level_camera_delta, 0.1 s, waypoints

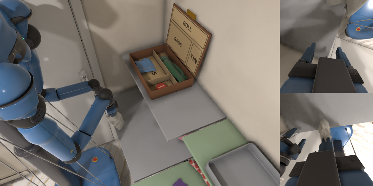R -220 974 681, 0 99 15, 36 14 -92, 4. L -282 1074 847, 24 97 9, -87 26 -43, 71. Base. Camera 1196, -4 75 65, 100 5 0

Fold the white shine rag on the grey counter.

R509538476513499510502 L501501501 B500500500
